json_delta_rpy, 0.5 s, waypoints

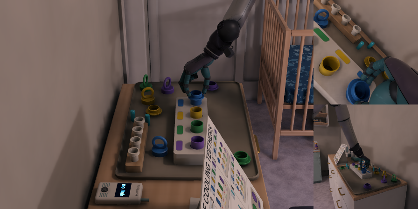R 557 -69 92, 1 3 -100, 98 18 2, 41, tips 14 16 124, 24 72 126, 7 73 125, -10 43 56, -22 42 51. Base. Camera 665 1368 839, 2 -87 -48, -100 0 -4

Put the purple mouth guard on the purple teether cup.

{"arm": {"position": {"x": -23.5, "y": -57.1, "z": 29.4}, "rotation": {"roll": -0.5, "pitch": 0.2, "yaw": 0.1}, "grip": 0.59, "thumb": {"thumb_x": 1.0, "thumb_y": -5.5, "thumb_z": 0.1}, "index": {"index_x": 0.1, "index_y": 11.0, "index_z": -0.8}, "middle": {"middle_x": 0.0, "middle_y": 9.8, "middle_z": 0.1}, "ring": {"ring_x": 0.1, "ring_y": -3.1, "ring_z": 7.9}, "little": {"little_x": 0.7, "little_y": -2.8, "little_z": 7.2}}, "base": {"forward": -0.1, "left": 0.1, "turn_left": 0.0}}
